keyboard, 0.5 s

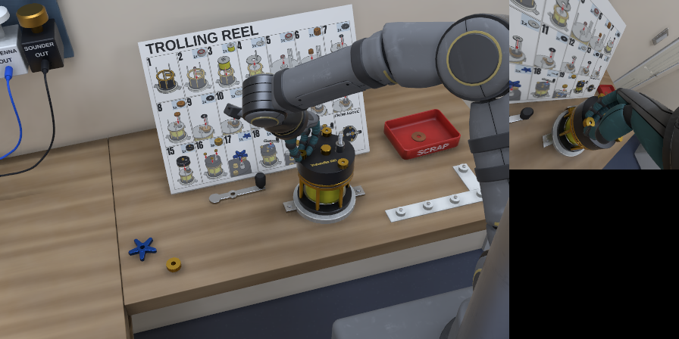R 42 698 740, -1 100 0, 65 1 76, 10, tips 9 28 104, 20 49 104, 6 51 105. Base. Camera 1658, -4 70 71, 100 6 0

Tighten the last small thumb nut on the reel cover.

> f1 w1 e36 x10 thumb 1 1 -1
